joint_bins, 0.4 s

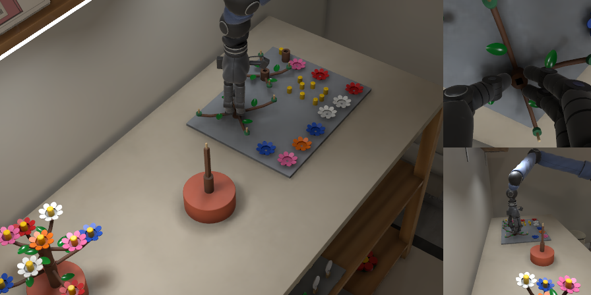R joints 112 32 -125 92 -66 19 45, 843 -240 55, -1 2 -100, -22 97 2, 16, tips 0 -20 177, 15 18 179, -15 19 178. Torso joints 551. Base. Camera 306 1153 1390, 27 -65 -71, -93 -36 -3

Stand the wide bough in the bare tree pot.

133 129 131 128 122 132 127 1 128 128 128 128 128 128 128 128 128 128 128 128 128
